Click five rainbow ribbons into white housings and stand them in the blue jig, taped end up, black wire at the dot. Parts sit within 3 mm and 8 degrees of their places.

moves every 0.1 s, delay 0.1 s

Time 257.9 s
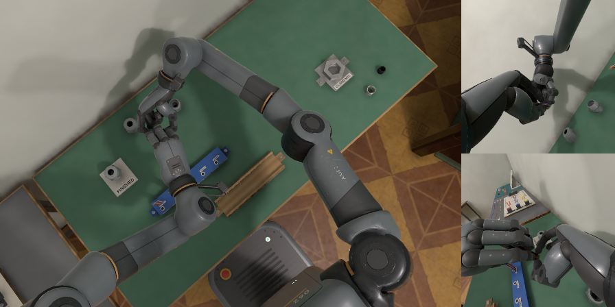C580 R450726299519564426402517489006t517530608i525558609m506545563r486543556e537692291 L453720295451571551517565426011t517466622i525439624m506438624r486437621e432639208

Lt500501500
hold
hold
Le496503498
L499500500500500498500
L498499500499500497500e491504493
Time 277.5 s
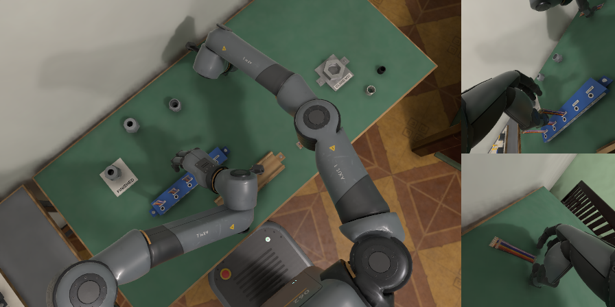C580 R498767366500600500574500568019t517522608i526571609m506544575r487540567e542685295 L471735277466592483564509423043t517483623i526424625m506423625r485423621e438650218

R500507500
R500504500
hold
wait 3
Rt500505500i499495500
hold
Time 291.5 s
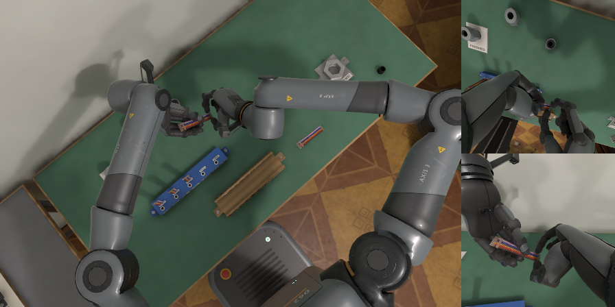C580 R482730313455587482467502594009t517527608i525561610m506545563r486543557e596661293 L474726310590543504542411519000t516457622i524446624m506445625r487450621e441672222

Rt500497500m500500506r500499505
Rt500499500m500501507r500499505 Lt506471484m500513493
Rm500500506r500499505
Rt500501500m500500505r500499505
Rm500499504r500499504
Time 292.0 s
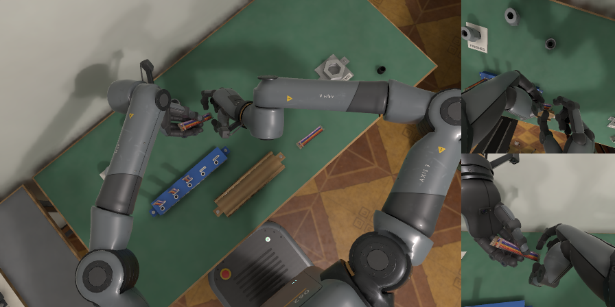C580 R481730313455587482467502594017t517523608i526569610m506544571r487541563e596661293 L474726310590543504542411519000t517457622i524446624m506445624r487450621e441672222

hold
hold
R502497500m500500501
R504494501
R506491502499501499500 L499500499
R509492503496503498500 L498501498
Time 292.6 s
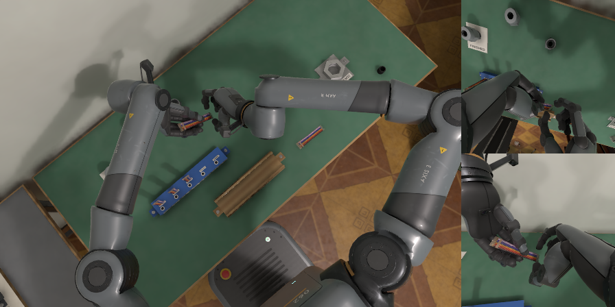C580 R482729314455587482467502594016t517524608i526569610m506544575r487540566e597660292 L474726310590543504542411519000t517457622i524446624m506445624r487450621e441672222

R513497504491507496500 L495502497501500500500
R515504505486511494500 L493503495501501502500
R516511504481514491500 L494505493503503506500
R517516501477516489500 L496506491505506511500
R517518497475516488500 L499507488507509518500
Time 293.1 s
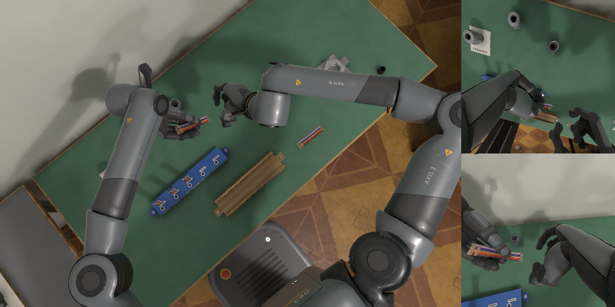C580 R489729315459587471484524596016t517524608i526569610m506544575r487540566e598659291 L471727308588547503546413516000t517457622i524446624m506445624r487450621e437672219

R515517494474516488500 L503507486509512523500e487482491
R513517492473516488500 L505508484509515525500e491479492
R510519492473516488500 L506509484508517527500
R506521491473516488500 L506510484507519527500t506471485i498519490m500514492
R503523490474516488500 L506510484506520526500
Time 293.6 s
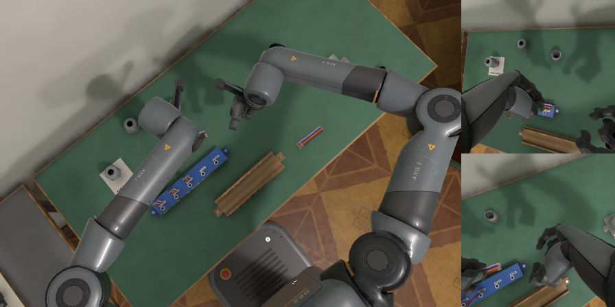C580 R497737312465576445517563576016t517524608i526569610m506544575r487540566e592665295 L471732301565576495575435492000t517457622i524446624m506445624r487450621e432663215

R502522489474515488500 L506511484504520526500
R500519488473515489500 L507511483502520526500
R499517488473515489500 L507511483500521526500
R497514488473514489500 L508512484499522525500e519489512
R496511489475512490500 L507512484497521524500e522490513
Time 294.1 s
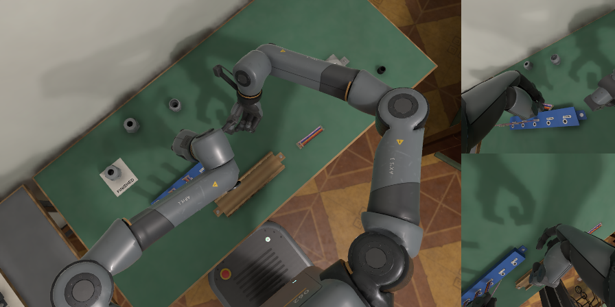C580 R498748305459547422552582522016t517524608i526569610m506544575r487540566e581677298 L473739291512598485586483453000t517458622i524446624m506445624r487450621e437656218

R495508491479510492500 L506513484496520523500
R496505493485507494500 L505515487495516519500
R497502496491505496500 L504516491496512514500
L502516494498507508500
R500500499499500500500 L501515497499503503500
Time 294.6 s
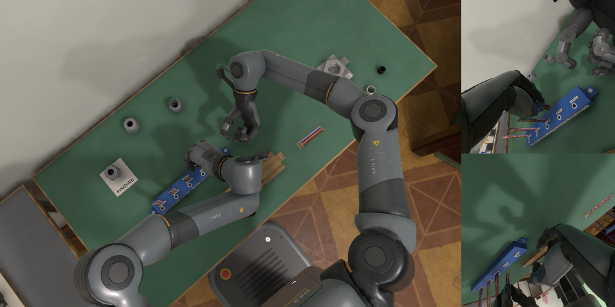C580 R495751300450525417564575484016t517524608i526569610m506544575r487540566e572686298 L475747284469593482568508427000t517458622i524446624m506445624r487450621e447655224

L500512499
L500508499500500500500
hold
R500500500
hold
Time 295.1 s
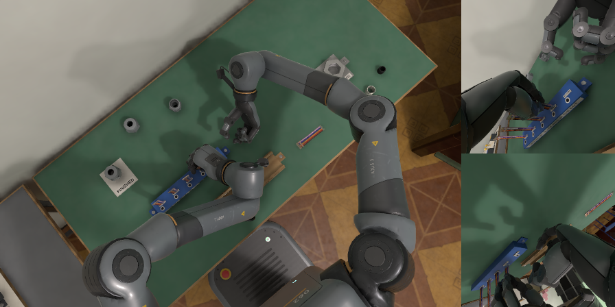C580 R495751300450525417564575483016t517524608i526569610m506544575r487540566e572687298 L475752283466592482565509425000t517458622i524446624m506445624r487450621e449658226

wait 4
L501501500500500502500
L501501500501500504500
L502502500501501505500
L501502500501501505500
L500501499
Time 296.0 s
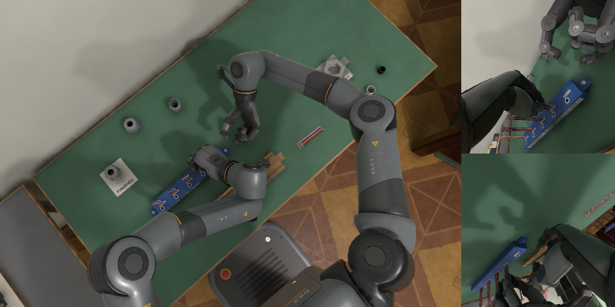C580 R495751300450525417564575484016t517524608i526569610m506544575r487540566e572687298 L475753283461591483564513425000t517458622i524446624m506445624r487450621e451659227

L500500499500500501500
hold
hold
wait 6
L499501500
hold
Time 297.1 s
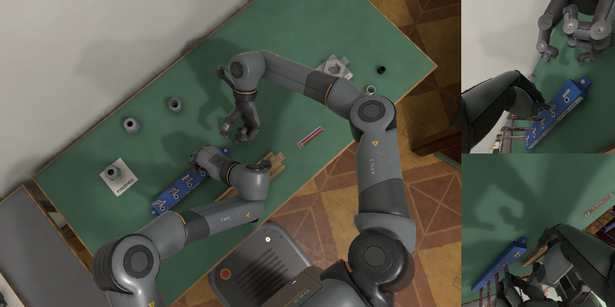C580 R495751300450525417564575484016t517524608i526569610m506544575r487540566e572687298 L475753283459590483564515424000t517458622i524446624m506445624r487450621e452659227

L500500500
hold
Lt505472485m500515491
hold
L500501499
L500502499
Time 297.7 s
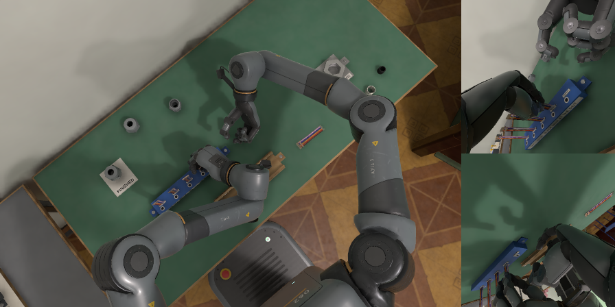C580 R495751300450525417564575484016t517524608i526569610m506544575r487540566e572687298 L475753283459590483564515425000t517458622i524446624m506446624r487450621e452659227

L500503499
Le503498501
L500503500
hold
L500503499500500499500
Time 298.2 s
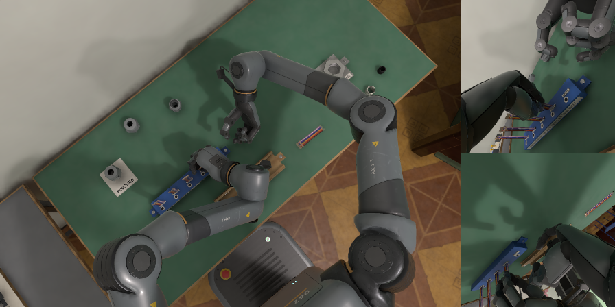C580 R495751300450525417564575484016t517524608i526569610m506544575r487540566e572687298 L475754283459589483564515425000t516458622i524447624m506446624r487450621e453659227

hold
hold
L500499500
hold
hold
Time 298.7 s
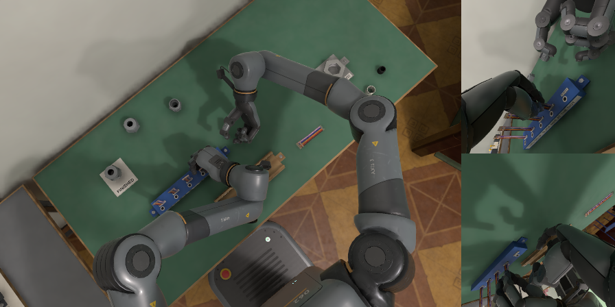C580 R495751300450525417564575484016t517524608i526569610m506544575r487540566e572687298 L475754283459590483564515425000t516458622i524447624m506446624r487450621e453659227

hold
hold
hold
L500501500
hold
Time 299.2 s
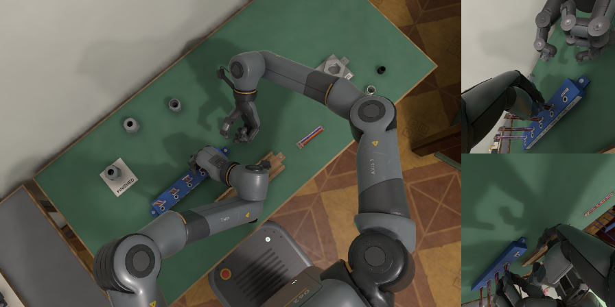C580 R495751300450525417564575484016t517524608i526569610m506544575r487540566e572687298 L475754283459590483564515425000t516458622i524447624m506446624r487450621e453659227

hold
hold
Lt503485494i499510496m500508496
Lt500501500i500501500m500501500
Li500499500m500499500r500499500
Lt500501500i500498500m500498500r500498500
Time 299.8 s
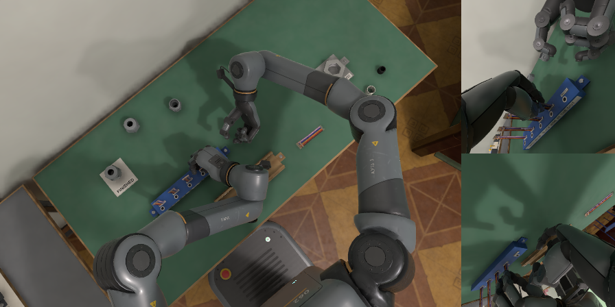C580 R495751300450525417564575484016t517524608i526569610m506544575r487540566e572687298 L475754283459590483564515425000t517460623i524446624m506445624r487450621e453659227

Lt500501500i500498500m500497500r500497500
Lt500502500i500498500m500497500r500496500
Lt500509500i501492500m500493500r499489500
Lr499491499
Li500495500r499491500
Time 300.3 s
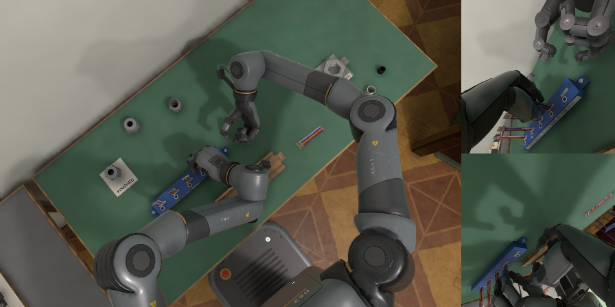C580 R495751300450525417564575484016t517524608i526569610m506544575r487540566e572687298 L475754283459590483564515425005t516463623i525442624m506441624r487445621e453659227

hold
hold
hold
Lt500501501i500499501
hold
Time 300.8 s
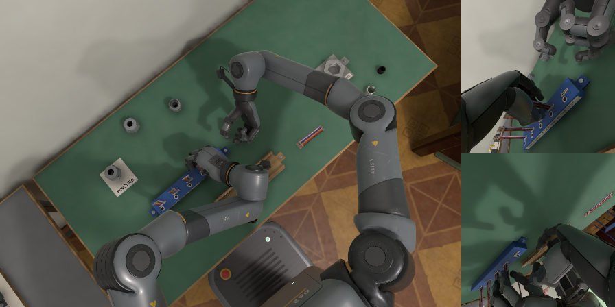C580 R495751300450525417564575484016t517524608i526569610m506544575r487540566e572687298 L475754283459590483564515425017t516470623i525437624m506436624r486436621e453659227

hold
L500500500499500499500
L500500500498499498500
L499501501497498497500
L499501502496497496500
L498501502495497495500
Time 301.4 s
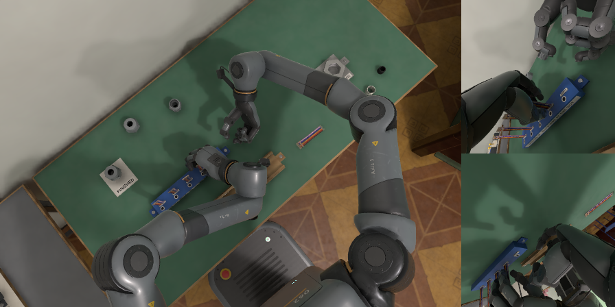C580 R495751300450525417564575484016t517524608i526569610m506544575r487540566e572687298 L475755283463590479566510425018t516470624i525436625m506436624r486436621e452660227

L498501502495497494500
L499501501496498495500
L500501501497499498500
hold
hold
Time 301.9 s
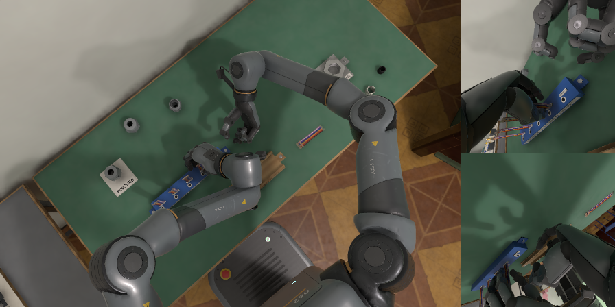C580 R495751300450525417564575484016t517524608i526569610m506544575r487540566e572687298 L475756283470591471569499428018t516470624i525436625m506436624r486436621e450661226

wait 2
Lt500494500i499507500m500504501r500506500
hold
Lt500494500i499507499m500505500r501506500
Lt500494499i499508499m500506499r501506500
Lt500495500m500506500r501506500
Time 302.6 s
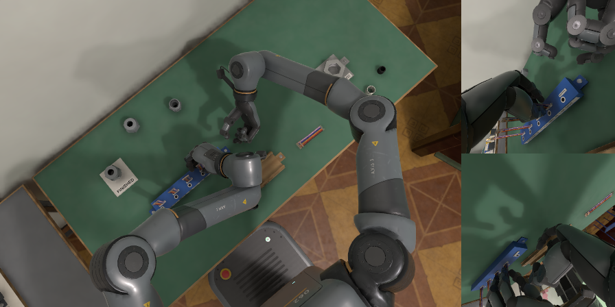C580 R495751300450525417564575484016t517524608i526569610m506544575r487540566e572687298 L475755283470591471569500428008t516465624i524442625m506440625r486441621e450661227

Lt500495500m500505500r501506500
Lt500501500i500501500m500505500
Lt502487495i499508497m500503498r500505499
Lt504474488i499515493m500506496
Lt506464480i498521489m500508494
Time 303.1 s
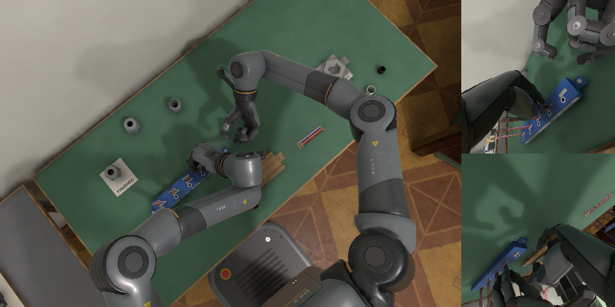C580 R495751300450525417564575484016t517524608i526569610m506544575r487540566e572687298 L475755283470591471569500428000t516462624i524447625m506447625r487449621e450661227

Lt506467482
Li498521490m500510495
Li498522489m500511495
Lt506469483
hold
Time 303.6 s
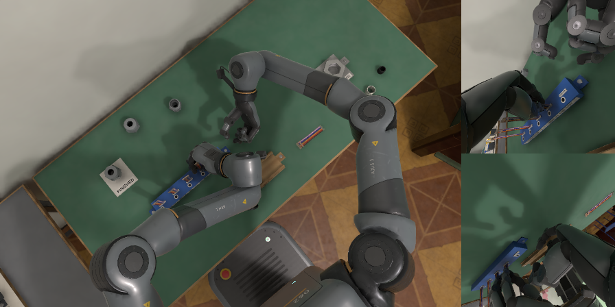C580 R495751300450525417564575483016t517524608i526569610m506544575r487540566e572687298 L475755284470591471569500428000t516458622i524447625m506445624r487452620e450661227

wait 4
L500500499
L500501499
L500503498
L501504497
L501506496
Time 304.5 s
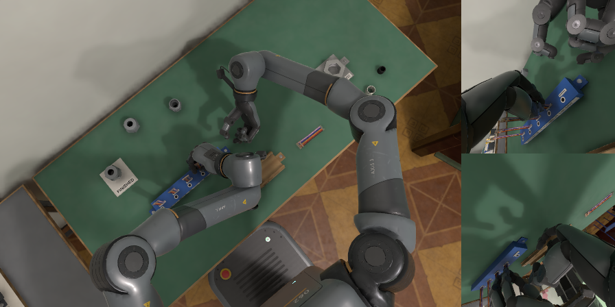C580 R495751300450525417564575484016t517524608i526569610m506544575r487540566e572687298 L475756283470591472569500428000t516458622i524447625m506445624r487452620e450661227

L501509495
L501512495499500499500
L500514494
L500516493
L500518493
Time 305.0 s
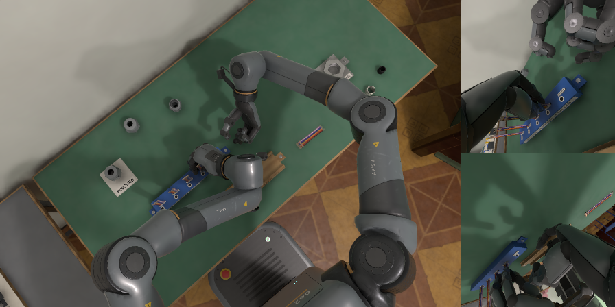C580 R495751300450525417564575484016t517524608i526569610m506544575r487540566e572687298 L475756283470591473569501428000t515458622i524447625m506445624r487452620e450662227

L500518493
L499518493
L499518493
hold
hold
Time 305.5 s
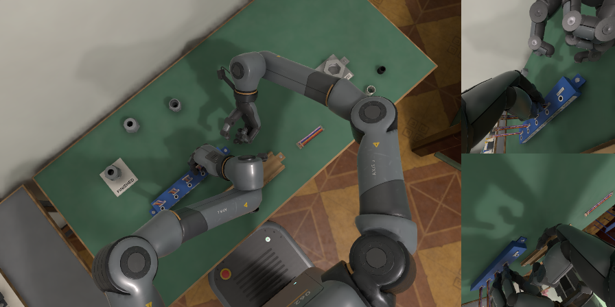C580 R496751300450525417564575484016t517524608i526569610m506544575r487540566e572687298 L476757283469591473569502428000t514457621i524447625m506444624r487452620e451662227

hold
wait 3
L499516493
L499514494
L499512495
L499509497
